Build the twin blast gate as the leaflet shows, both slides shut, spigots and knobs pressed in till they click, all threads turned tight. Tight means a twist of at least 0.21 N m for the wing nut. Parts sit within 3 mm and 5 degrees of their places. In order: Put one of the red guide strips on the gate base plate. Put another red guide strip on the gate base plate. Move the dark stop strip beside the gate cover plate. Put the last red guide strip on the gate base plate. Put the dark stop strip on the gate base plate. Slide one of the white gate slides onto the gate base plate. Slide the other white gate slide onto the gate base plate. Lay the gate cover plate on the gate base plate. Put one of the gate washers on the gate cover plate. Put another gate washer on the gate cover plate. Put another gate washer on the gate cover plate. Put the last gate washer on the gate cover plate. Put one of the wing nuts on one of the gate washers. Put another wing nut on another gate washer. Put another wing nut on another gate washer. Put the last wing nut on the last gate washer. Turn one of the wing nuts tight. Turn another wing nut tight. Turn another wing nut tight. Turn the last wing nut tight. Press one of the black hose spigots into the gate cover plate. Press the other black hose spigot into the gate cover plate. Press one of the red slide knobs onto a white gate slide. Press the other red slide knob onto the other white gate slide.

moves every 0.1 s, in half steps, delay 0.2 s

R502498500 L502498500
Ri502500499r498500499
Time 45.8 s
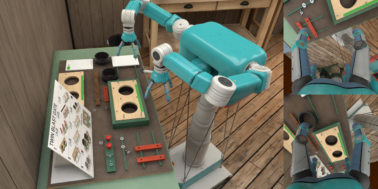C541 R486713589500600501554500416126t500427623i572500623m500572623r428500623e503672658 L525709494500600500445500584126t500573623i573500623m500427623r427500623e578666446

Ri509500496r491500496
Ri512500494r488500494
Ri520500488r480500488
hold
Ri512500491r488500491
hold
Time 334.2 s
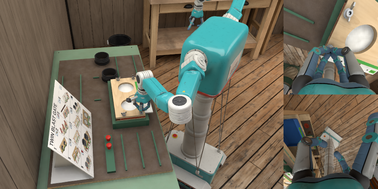C541 R602729699500600500576500435027t500480611i596500608m500521611r405500610e674669706 L505754508495600501402495518005t500509622i509500622m500491622r493500622e543690445

hold
hold
hold
hold
hold
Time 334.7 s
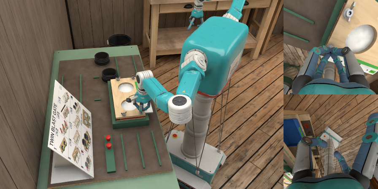C541 R602729699500600500576500435027t500480611i596500608m500521611r405500610e674669706 L505754508495600501402495518005t500509622i509500622m500491622r493500622e543690445

hold
hold
hold
hold
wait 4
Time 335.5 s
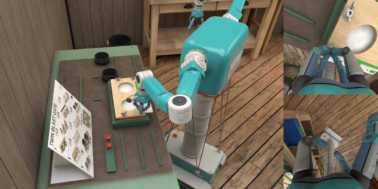C541 R602729699500600500576500435027t500480611i596500608m500521611r405500610e674669706 L505754508495600501402495518005t500509622i509500622m500491622r493500622e543690445

hold
hold
hold
hold
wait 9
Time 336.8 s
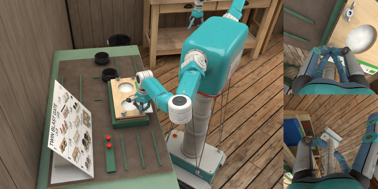C541 R602729699500600500576500435027t500480611i596500608m500521611r405500610e674669706 L505754508495600501402495518005t500509622i509500622m500491622r493500622e543690445

hold
hold
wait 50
L500498498508508504500e524526492
L502498496514514506500e550556487
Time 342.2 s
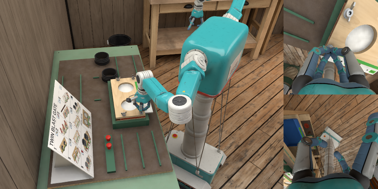C541 R602729699500600500576500435027t500480611i596500608m500521611r405500610e674669706 L505754508495600501402495518005t500509622i509500622m500491622r493500622e543690445

L502498494518516506500e560572489
L502498496518518506500e556564495
L502498498518518506500
L502498498518518506500
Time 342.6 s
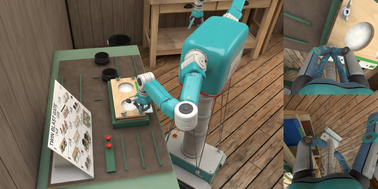C541 R602729699500600500576500435027t500480611i596500608m500521611r405500610e674669706 L505754508492599510404490525005t500509622i509500622m500491622r493500622e551699443

L502500496518518504500
L500500496520516504500
L500498496520516506500
L500498496518516506500
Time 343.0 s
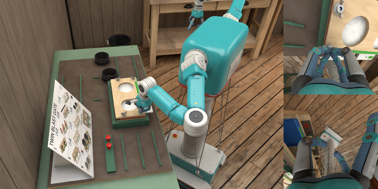C541 R602729699500600500576500436027t500480611i596500608m500521611r405500610e674669706 L505754507490596524408482536005t500509622i509500622m500491622r493500622e561707443

L502498496518518506500e534540511
L500500496516516506500e530554516
L500500498510510504500
hold
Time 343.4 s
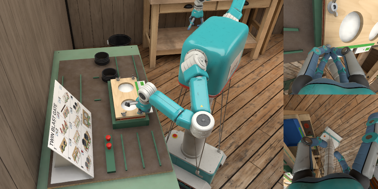C541 R602729699500600500576500435027t500480611i596500608m500521611r405500610e674669706 L505754507490592539414472544005t500509622i509500622m500491622r493500622e569713444

hold
hold
hold
hold
hold
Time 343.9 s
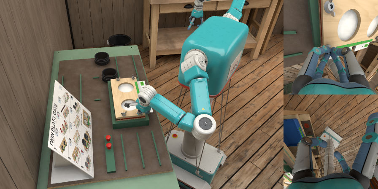C541 R602729699500600500576500435027t500480611i596500608m500521611r405500610e674669706 L505754507490590543417469546005t500509622i509500622m500491622r493500622e571718445

hold
hold
hold
hold
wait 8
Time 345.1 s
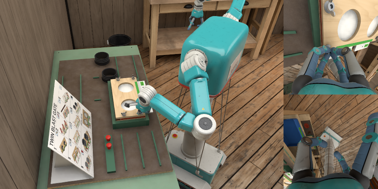C541 R602729699500600500576500435027t500480611i596500608m500521611r405500610e674669706 L505754507490590543417469546005t500509622i509500622m500491622r493500622e571718445

hold
hold
hold
hold
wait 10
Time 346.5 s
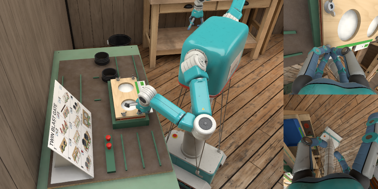C541 R602729699500600500576500435027t500480611i596500608m500521611r405500610e674669706 L505754507490590543417469546005t500509622i509500622m500491622r493500622e571718445

hold
L502502498
L504504498
L502504498
L502504500
L500504500
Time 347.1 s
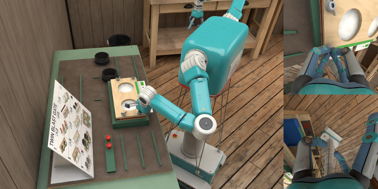C541 R602729699500600500576500435027t500480611i596500608m500521611r405500610e674669706 L506755507490590543417469546005t500509622i509500622m500491622r493500622e572718446

L500502500
L500502500
L500502500
hold
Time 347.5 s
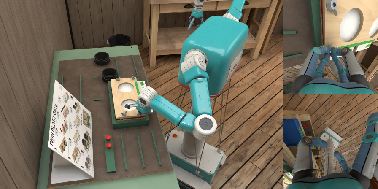C541 R602729699500600500576500435027t500480611i596500608m500521611r405500610e674669706 L506756507490590543417469546005t500509622i510500622m500491622r493500622e572718446

L500498500
hold
hold
hold
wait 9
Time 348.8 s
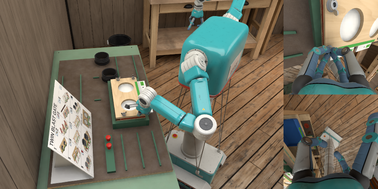C541 R602729699500600500576500435027t500480611i596500608m500521611r405500610e674669706 L506756507490590543417469546004t500509622i509500622m500491622r493500622e572718446

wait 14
Lr501500499
L500496500t500502501i501500500m500499500r498500500
Lt500506501i505500501m500495501r493500501
Lt500507501i506500501m500494501r492500502
Li506500501m500494501
Li503500501m500497501
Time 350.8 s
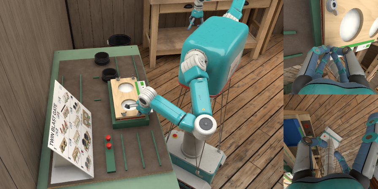C541 R602729699500600500576500435027t500480611i596500608m500521611r405500610e674669706 L506756507490590543417469546010t500512623i512500623m500488622r489500622e572718446

Li501500500
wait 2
Rt500498501i500500501m500501501r499500499
Rt500488508i495500505m500511508r504500503
Rt500471514i486500510m500530514r512500509
Rt500458511i479500513m500541511r518500511
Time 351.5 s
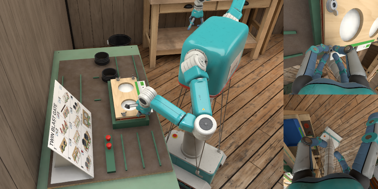C541 R602729699500600500576500435029t500479612i596500608m500521612r405500610e674669706 L506756507490590543417469546018t500516623i515500623m500484623r485500623e572718446

Rt500461504i481500511m500538505r517500509
Rt500474498m500528498r510500504
Rr504500501
Rt500495499m500507498r499500498
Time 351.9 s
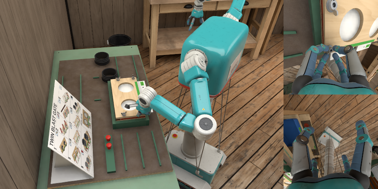C541 R602729699500600500576500435114t500435625i577500621m500562625r426500624e674669706 L506756507490590543417469546018t500516623i515500623m500484623r485500623e572718446

Rr497500498
Rt500509500i492500500m500492500r504500497 L502490500
Rt500513500i488500500m500488500r508500497 L500472500
Ri489500500m500488500 L498452498494498498500
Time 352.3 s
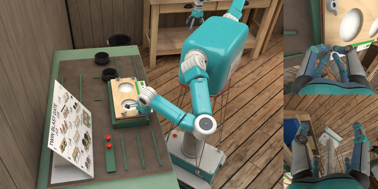C541 R602729699500600500576500435126t500427623i573500623m500572623r431500626e674669706 L506756507490590543417469546018t500516623i515500623m500484623r485500623e572718446

Rt500508499i490500499m500489499r504500497 L498440492482490494500
Rt500506500i489500500m500489500r508500499 L496444488470484492500e444450487
Rt500506500i489500500m500488500r511500500 L496462484462480487500e432460493
Rt500506500i488500500m500487500r511500500 L494480482460478485500e426458499
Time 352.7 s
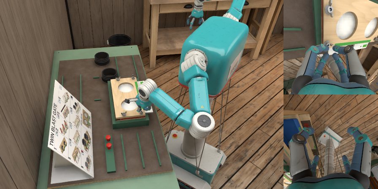C541 R602729699500600500576500435102t500442623i558500623m500557623r441500623e674669706 L506746505491593535414475545018t500516623i515500623m500484623r485500623e568713444

Rt500506500i489500500m500488500r511500500 L494490482464480485500
Rt500507500i488500500m500488500r511500500 L496494486470484488500
Rt500507500i488500500m500488500r512500500 L498498490480490492500
Rt500508500i488500500m500488500r512500500 L498500494488494494500
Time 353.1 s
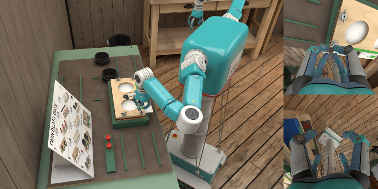C541 R602729699500600500576500435081t500449623i545500623m500543623r453500623e674669706 L504742501498600507407495535018t500516623i515500623m500484623r484500623e553703443

Rt500508500i488500500m500488500r512500500
Rt500512500i487500500m500488500r513500500
Rt500512500i487500500m500488500r513500500
Rt500512500i487500500m500488500r513500500
